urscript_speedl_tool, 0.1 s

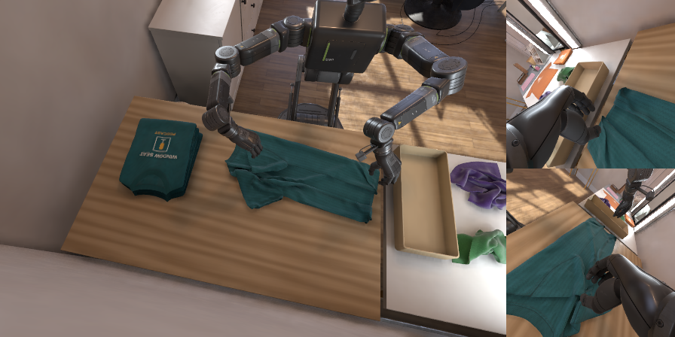R -26 916 495, 1 100 1, 98 -1 -21, 30, tips 15 24 124, 21 69 125, 4 70 125, -13 70 121, -28 71 109. L 457 914 363, 1 100 0, -68 0 74, 30, tips 15 -24 125, 21 -69 125, 4 -69 125, -12 -70 122, -27 -72 109. Base. Camera 1070, -1 92 40, 100 1 0

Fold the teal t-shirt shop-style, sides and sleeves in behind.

speedl(in_tool([0.011, 0.004, -0.007, 0.01, -0.03, 0.00]), a=5) # right
rq_move(175) # right
set_thumb([0.000, 0.000, 0.000]) # right
set_index([0.000, 0.000, 0.000]) # right
set_middle([0.000, 0.000, 0.000]) # right
set_ring([0.000, 0.000, 0.000]) # right
set_little([0.000, 0.000, 0.000]) # right
speedl(in_tool([-0.011, 0.003, -0.006, 0.01, 0.03, 0.00]), a=5) # left
rq_move(175) # left
set_thumb([0.000, 0.000, 0.000]) # left
set_index([0.000, 0.000, 0.000]) # left
set_middle([0.000, 0.000, 0.000]) # left
set_ring([0.000, 0.000, 0.000]) # left
set_little([0.000, 0.000, 0.000]) # left
set_base([0.117, -0.034, 0.07])
